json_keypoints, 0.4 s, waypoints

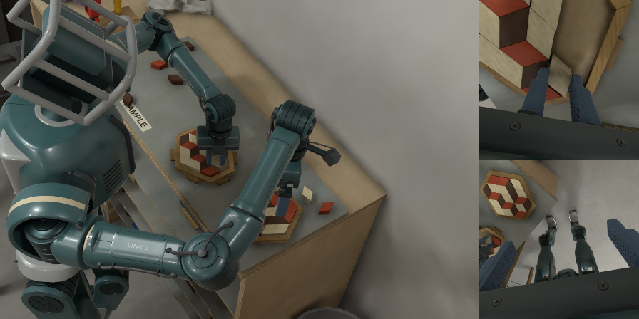R 476 -69 396, 0 0 -100, 0 -100 0, 110. L 345 269 52, -1 0 -100, 99 11 -1, 26. Base. Camera 319 -927 1527, 5 63 -77, 100 3 8
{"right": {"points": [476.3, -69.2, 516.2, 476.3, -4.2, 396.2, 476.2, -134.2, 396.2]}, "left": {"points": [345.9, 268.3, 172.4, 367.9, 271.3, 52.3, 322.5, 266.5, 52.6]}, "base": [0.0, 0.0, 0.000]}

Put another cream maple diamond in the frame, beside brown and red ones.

{"right": {"points": [476.2, -69.3, 516.3, 476.2, -4.4, 396.2, 476.1, -134.4, 396.3]}, "left": {"points": [342.7, 263.6, 172.0, 362.4, 266.6, 52.0, 322.0, 261.8, 52.1]}, "base": [0.1, 0.0, 0.000]}
